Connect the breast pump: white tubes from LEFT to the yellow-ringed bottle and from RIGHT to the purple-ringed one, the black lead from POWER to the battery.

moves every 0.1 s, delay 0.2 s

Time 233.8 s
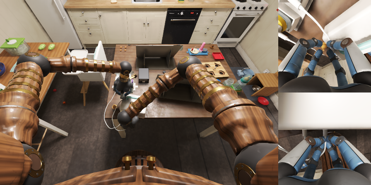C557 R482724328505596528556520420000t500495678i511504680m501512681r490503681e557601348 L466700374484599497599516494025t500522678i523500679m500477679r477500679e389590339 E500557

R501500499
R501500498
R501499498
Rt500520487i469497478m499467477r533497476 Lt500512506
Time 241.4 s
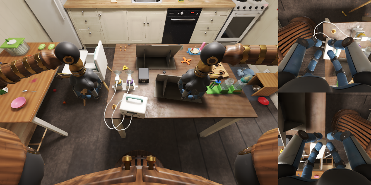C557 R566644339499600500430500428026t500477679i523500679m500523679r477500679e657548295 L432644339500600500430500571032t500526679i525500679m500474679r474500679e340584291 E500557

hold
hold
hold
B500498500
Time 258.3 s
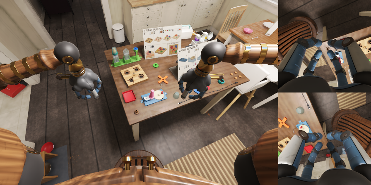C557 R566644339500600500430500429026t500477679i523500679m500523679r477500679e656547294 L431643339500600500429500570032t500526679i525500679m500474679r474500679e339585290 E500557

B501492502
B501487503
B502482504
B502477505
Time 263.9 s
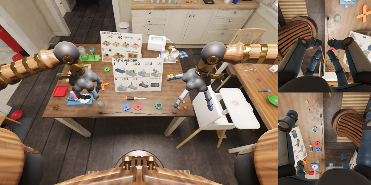C557 R567644339500600500430500429195t500391680i640500663m500607679r360500663e657547294 L432644339500600500429500570032t500526679i525500679m500474679r474500679e340585290 E500557

Rt500506500m500497500
R501503499500499500500t500511500m500491500 L500502499
R501507499500497500500t500511500m500488500 L499507499
R501513500500495500500t500509500m500488500 L499513500500500499500
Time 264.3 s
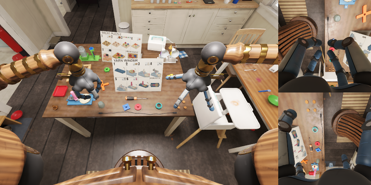C557 R567644339500600500430500429195t500392679i642500661m500609679r355500658e657547294 L432644339500600500429500570032t500526679i525500679m500474679r474500679e340585290 E500557

R502520500500494500500t500506500m500488500 L499518500500500498500
R502526501500492500500t500505500m500488500 L498523500500500498500
R502529501501490500500t500505499m500488500 L497526501501500498500
R503530501501490500500t500506499m500488500e497517506 L497528501501500498500
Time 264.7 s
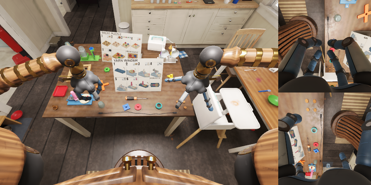C557 R568650340500600500435500424168t500405679i642500661m500593679r355500658e657551295 L431649339501600500429501570032t500526679i525500679m500474679r474500679e340588288 E500557

R503530501500490500500t500508500m500488500e498515506 L498528500500500498500
R503530501500490500500t500508500m500488500e498515506 L497528500500499498500
R504530502501490500500t500509500m500488500 L497528501501500497500
R503531501501490500500t500508500m500488500 L498528501501500497500
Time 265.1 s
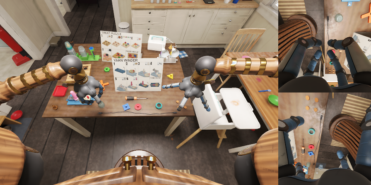C557 R569663341500600499447499415145t500413679i642500661m500578679r355500658e657558297 L430661340504600500429503570032t500526679i525500679m500474679r474500679e340595283 E500557

R503530501501490500500t500508500m500488500 L498528501
R503530501501490500500t500508500m500488500 L498528501500500498500
R503530502501490500500t500509500m500488500 L497528501500500497500e504518490
R503530501500490500500t500512500m500488500 L497528501501500498500
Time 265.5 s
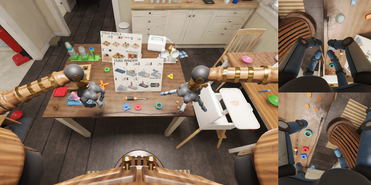C557 R570678342500600500462500408119t500424679i642500661m500563679r355500658e656566299 L430675341508600500429506570032t500526679i525500679m500474679r474500679e341602278 E500557

R504530501500490500500t500512500m500488497 L497528501501500498500
R503530501501490500500t500512500m500488492 L497527501501500498500
R503530502501490500500t500512500m500489490 L498528501501499498500
R503530502501490500500t500512500m500489488 L498528501500499498500
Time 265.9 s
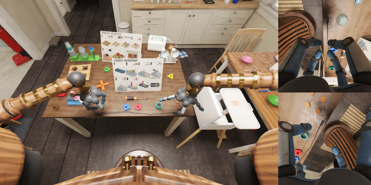C557 R572691343500600499477499403090t500438679i642500661m500548678r355500658e654573301 L429688342512599500429509570032t500526679i525500679m500474679r474500679e342609274 E500557

R503531501501491500500t500512495m500488491 L497527501500500497500
R503530501501492500500t500512490m500489495 L498527500
R502528500500493500500t500511488 L498527500501500499500
R502525500500495500500t500512490m500496500 L499524500501500499500
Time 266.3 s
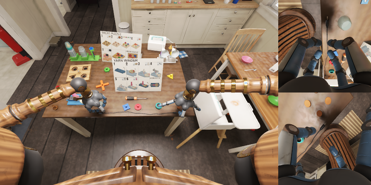C557 R573704344500600500490500400063t500452679i642500661m500535666r355500658e652580303 L428699343515599499429511570032t500526679i525500679m500474679r474500679e344614270 E500557

R501521500501497500500t500510494m500498500 L499520500
R501514500501498500500t500507497 L500514499
R500508499t500505499 L500508499
R500503499t500498502m500498499 L500503499
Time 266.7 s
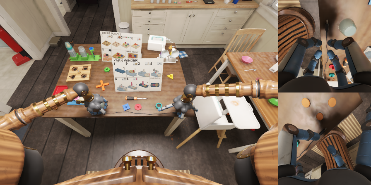C557 R574717345500600500501500400036t500470664i642500661m500525663r355500658e649587304 L427712343517599500430512570032t500526679i525500679m500474679r474500679e346619269 E500557

Rt500498500i502500498m500491495r502500501
Rt500497499i504500496m500501500r499500499
Rt500504499m500503502
R501500499i503500497
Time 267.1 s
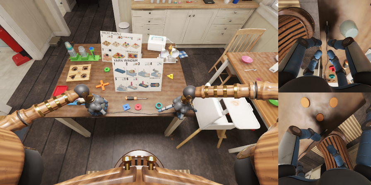C557 R574720345500600500501500400031t500471664i641500662m500522661r356500659e648588305 L427714344517599500430512570032t500526679i525500679m500474679r474500679e346620269 E500557

Rr496500496
Ri503500497r497500497
Ri507500494
hold
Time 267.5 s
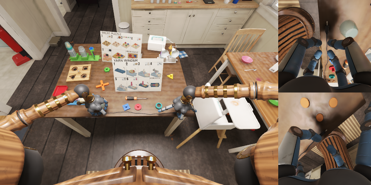C557 R574720345500600500501500400030t500475663i639500664m500525663r356500660e649588304 L427714344517599500430512570032t500526679i525500679m500474679r474500679e346620269 E500557

Ri508500493
Ri503500497
hold
R500502500
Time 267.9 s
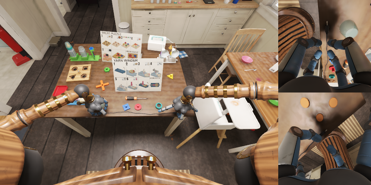C557 R574720345500600500501500400030t500475663i646500658m500525663r357500660e649588304 L427714344517599500430512570032t500526679i525500679m500474679r474500679e346620269 E500557

R500506501
R498511502
R497518503500501499500
R497521503
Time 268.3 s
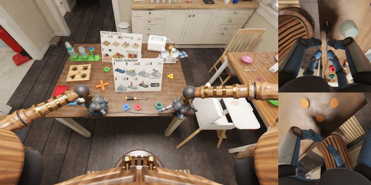C557 R574722346500600500501500400030t500475663i646500657m500525663r357500660e648589305 L427714344517599500430512570032t500526679i525500679m500474679r474500679e346620269 E500557

R498518503
R499513501
R500508499
R500504499
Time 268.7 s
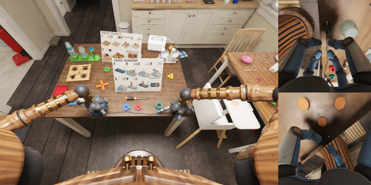C557 R573730347500600499500499400030t500475663i646500657m500525663r357500660e645596307 L427714343517599500430512570032t500526679i525500679m500474679r474500679e346620269 E500557

hold
hold
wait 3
R500499499
hold
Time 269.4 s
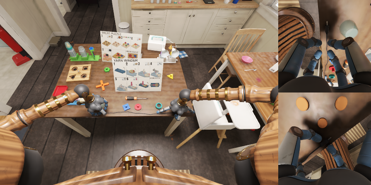C557 R572732347500600500500500400030t500475663i646500657m500525663r357500660e644597307 L427714344517599500430512570032t500526679i525500679m500474679r474500679e346620269 E500557

hold
R500499499t500505500m500494500r497500498
hold
Rt500505500m500494500
Rt500505499m500494499
Rt500505500m500494500
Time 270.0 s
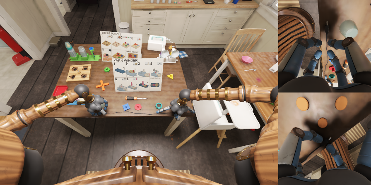C557 R572732347500600500500500400021t500480663i646500657m500520663r355500658e644597307 L427714344517599500430512570032t500526679i525500679m500474679r474500679e346620269 E500557

Rt500505500m500494500
Rt500505500m500495500
Rt500505500m500494499
Rt500501499m500498498
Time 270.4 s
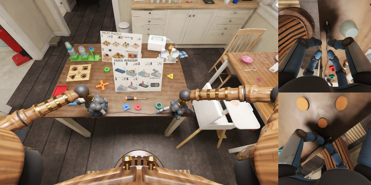C557 R572732347500600500500500400008t500486663i646500657m500514664r354500657e644597307 L427714344517599500430512570032t500526679i525500679m500474679r474500679e346620269 E500557

Rt500502497i496500503m500495495r504500503
R500501499i493500506m500494495r508500506
Rt500504497i492500506r508500506
Ri492500506m500494496r508500506
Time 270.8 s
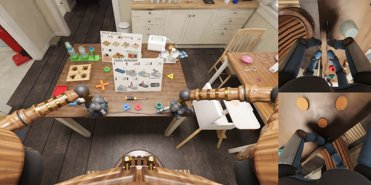C557 R572732347500600500500500400006t500487663i643500659m500512663r357500659e644597307 L427714344517599500430512570032t500526679i525500679m500474679r474500679e346620269 E500557

Ri492500506r508500505
Ri492500505r508500505
Ri492500505r508500505
Ri492500505
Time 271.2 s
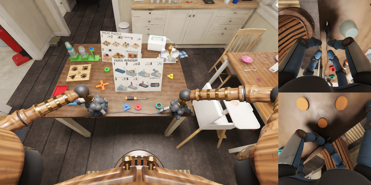C557 R572732347500600500500500400006t500487663i634500667m500512663r367500667e644597307 L427714344517599500430512570032t500526679i525500679m500474679r474500679e346620269 E500557

Ri492500505r506500504
Ri492500505r507500504
R500500499i492500505r507500504
R500497499
R499492499i491500505r506500504
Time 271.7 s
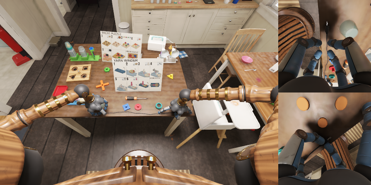C557 R572732348501600500500500400006t500487663i628500670m500512663r370500669e644597307 L427714344517599500430512570032t500526679i525500679m500474679r474500679e346620269 E500557

R498486499r506500503
R496478498i495500502r506500503
R494469498i496500502r506500503 L500500500
R491461499
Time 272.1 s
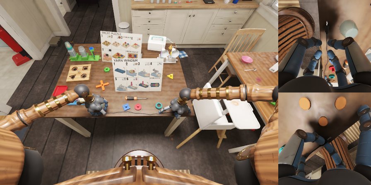C557 R572729347501600500500500400006t500487663i621500675m500512663r376500673e644595307 L427714344517599500430512570032t500526679i525500679m500474679r474500679e346620269 E500557

R489455500m500494497r504500502 L500500500
R487452499
R485450499 L500500501
R484449499
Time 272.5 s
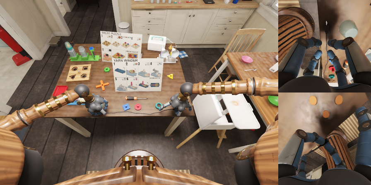C557 R568712347501600500500500400006t500487663i616500677m500512663r383500676e647585308 L427714344517599500430512570032t500526679i525500679m500474679r474500679e346620269 E500557

R483449499
R481449499 L500500500
R478450499
R477451499e490472514 L500500500
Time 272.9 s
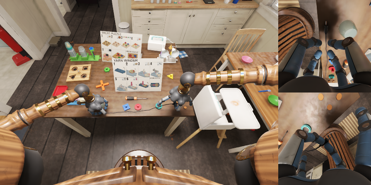C557 R561689347501600501500501400006t500487663i616500677m500512663r384500677e647572311 L427714344517599500430512570032t500526679i525500679m500474679r474500679e347620269 E500557

R477451499e488471514 L500500500500500499500e503504500
R475452499e488473514 L500500500
R473453498e485476515
R472454499e481476517 L500499500
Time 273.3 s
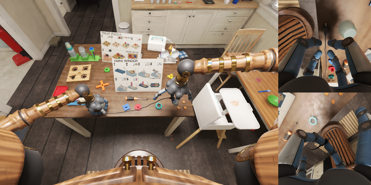C557 R552668347501600501500501400006t500487663i616500677m500512663r385500677e644560316 L427715345518598500430513570032t500526679i525500679m500474679r474500679e347621269 E500557

R468456499e478478519 L500501500
R466457499e477478519 L500501500
R465458499500499501500e475478518 L500501499
R465459499 L501501499
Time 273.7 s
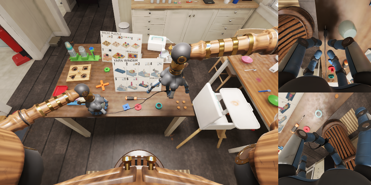C557 R539647347501600500500500400006t500487663i616500677m500512663r385500677e636548323 L427715345518598500430513570032t500526679i525500679m500474679r474500679e347621269 E500557

R464460499 L501501499
R464461499 L501501499
R462463499e466481518 L500501499
R461465499e464481517 L500501499
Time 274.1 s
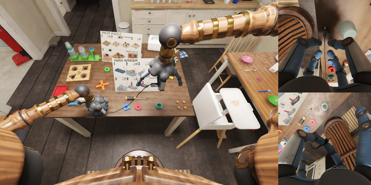C557 R524629347500600501501501400006t500487663i616500677m500512663r385500677e625538330 L427716345518598500430513570032t500526679i525500679m500474679r474500679e348621269 E500557

R461466499e463485516 L501502499
R464469498e466486513 L501502499
R468473498e470487510
R475478498 L501500499
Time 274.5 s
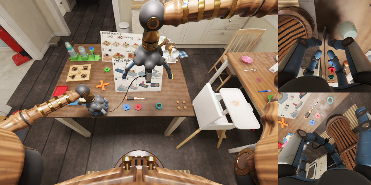C557 R506613347500600501501501400006t500487663i616500677m500512663r385500677e609530337 L427717345518598500430513570032t500526679i525500679m500474679r474500679e348622269 E500557

R484484498
R492491499
R498496499
hold
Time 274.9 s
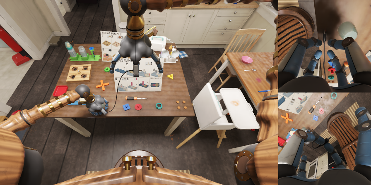C557 R495604346500600500501500400006t500487663i616500677m500512663r385500677e599525340 L427718345518598500430513570032t500526679i525500679m500474679r474500679e349622269 E500557

hold
hold
hold
hold
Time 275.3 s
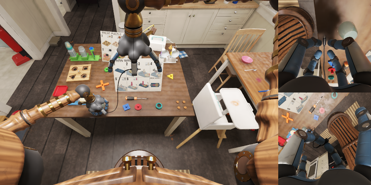C557 R493603346500600500501500400006t500487663i616500677m500512663r385500677e597525341 L427718345518598500430513570032t500526679i525500679m500474679r474500679e348622269 E500557

R502500498
hold
hold
R502499498
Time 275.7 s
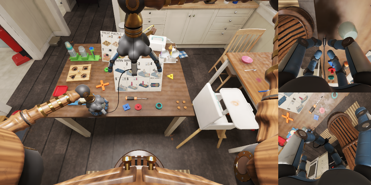C557 R494603346500600500501500400006t500487663i616500677m500512663r385500677e598525341 L427718345518598500430513570032t500526679i525500679m500474679r474500679e349622269 E500557

hold
hold
hold
hold
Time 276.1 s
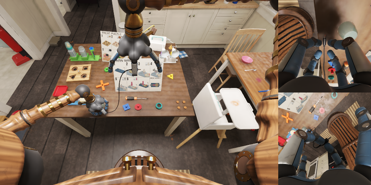C557 R494603346500600500501500400006t500487663i616500677m500512663r385500677e598525341 L427718345518598500430513570032t500526679i525500679m500474679r474500679e348622269 E500557

hold
L505501499500500501500
L510502498500501501500
L517504498500502502500
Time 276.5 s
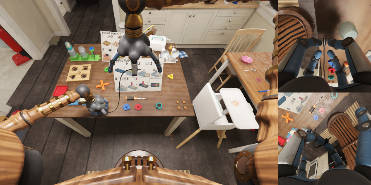C557 R494603346500600500501500400006t500487663i616500677m500512663r385500677e598525341 L427718345518598500430513570032t500526679i525500679m500474679r474500679e348622269 E500557

L522506498500503502500
Rt500505496 L522508498500502502500
L517510498501502502500
L510512498
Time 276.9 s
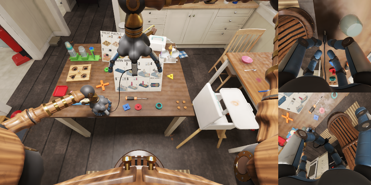C557 R494603346500600500501500400006t500487663i616500677m500512663r385500677e598525341 L434720345516599499432512572032t500526679i525500679m500474679r474500679e352624274 E500557

L505512498
L502509499500500500500
L501506499
hold
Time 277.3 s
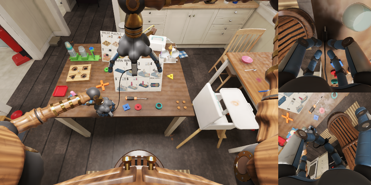C557 R494603346500600500501500400006t500487663i616500677m500512663r385500677e597525340 L438725345514599500433510573032t500526679i525500679m500474679r474500679e355627276 E500557

L501500499
hold
hold
Lt500496500i497500500m500503500r503500500
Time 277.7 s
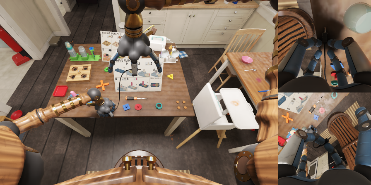C557 R494603346500600500501500400006t500487663i616500677m500512663r385500677e598525341 L438727345514599499433510573032t500526679i525500679m500474679r474500679e356628277 E500557

Lt500494500i495500500m500506500r505500500
Lt500494500i495500500r505500500
Lt500494500i494500500m500506500r505500500
Lt500494500i494500500m500506500r505500500
Lt500494500i494500500m500506500r505500500
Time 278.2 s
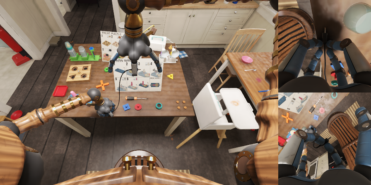C557 R494603346500600500501500400006t500487663i616500677m500512663r385500677e598525341 L438727345514599499433510573022t500521679i522500679m500479679r478500679e356628277 E500557

Lt500494499i494500499m500506499r506500499
Lt500494499i494500499m500507499r506500499
Lt500494500i494500500m500506500r505500500
Lt500495500i494500500m500506500r505500500
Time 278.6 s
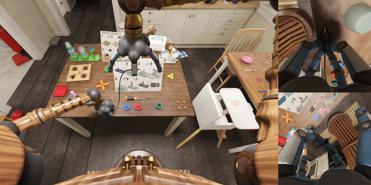C557 R494603346500600500501500400006t500487663i616500677m500512663r385500677e598525341 L438727345514599499433510573008t500513679i515500679m500485679r484500679e355628277 E500557

Lt500493499i493500499m500508501r506500500
Lt500491500i490501500m500509500r507500499
Li489501499m500510498r510500500
Li491501497r511500498
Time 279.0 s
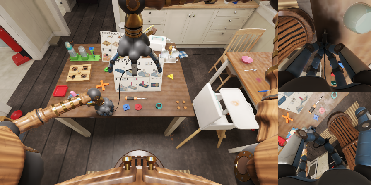C557 R494603346500600500501500400006t500487663i616500677m500512663r385500677e598525341 L438727345514599499433510573001t500510681i513499682m500489682r487500681e355628277 E500557

Lt500486493i483502492m500515493r515501492
Lt500476487i468502482m500530483r527501480
Lt500467480i455502470m500543471r538500469
Lt500464478i451502466m500546468r541499466
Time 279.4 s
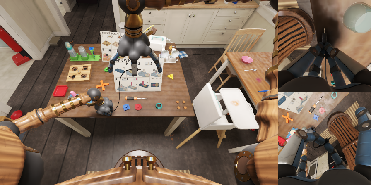C557 R494603346500600500501500400006t500487663i616500677m500512663r385500677e598525341 L438727345514599499433510573000t500510684i512498684m500491683r489500683e355628277 E500557

Lr541498467
hold
hold
hold
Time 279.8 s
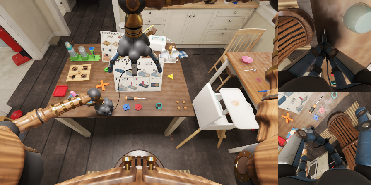C557 R494603346500600500501500400006t500487663i616500677m500512663r385500677e598525341 L438727345514599499433510573000t500509683i512498684m499494682r489502682e355628277 E500557

hold
hold
hold
R502500499 L501497499
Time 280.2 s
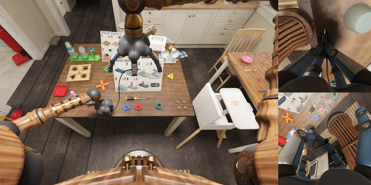C557 R494603346500600500501500400006t500487663i616500677m500512663r385500677e598525341 L438727345514599499433510573000t500509683i512498684m499494682r489502682e355628277 E500557

R503501499 L501493499
R506507499 L501488499t500467480i455502469m501540472r539498471
R511514498e508509500 L502486499500500501500t500473485i463502478m501532481r531498479
R517524498e513513499 L502486499t500479489i472502484m501523487r523498485
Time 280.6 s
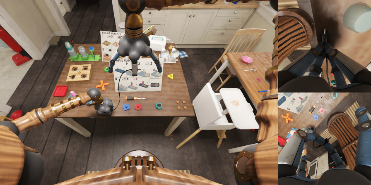C557 R494603346500600500501500400006t500487663i616500677m500512663r385500677e598525340 L438726345514599499433510573000t500509683i512498684m499494682r489502682e355627277 E500557

R523532500e518518498 L503487499500500501500
R527538500e521522497 L503490499
R529541500e523522495 L503492499500500502500
R529542499500499500500e524522494 L503492499
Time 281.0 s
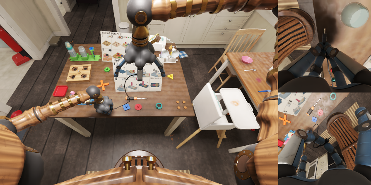C557 R501614347500600500501500400006t500487663i616500677m500512663r385500677e604530340 L439720345513599499432509573000t500509683i512498684m499494682r488502682e354625278 E500557

R529542499e521524494 L503492499500500501500
R529542499e522525493 L502492499500500502500
R528542500e521525492 L502492499
R529542500e520525491 L503492499500500501500
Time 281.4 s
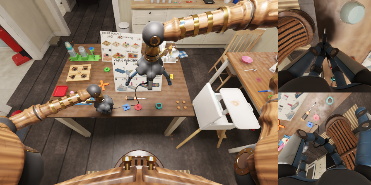C557 R511630347500600500502500400006t500487663i616500677m500512663r385500677e614540337 L439717345511599499432508573000t500509683i512498684m499494682r488502682e354624279 E500557

R529542500e520523490 L503492499500500501500
R529542499 L503492500500500502500
R529542499 L502492499500500502500
R528542500 L502492499
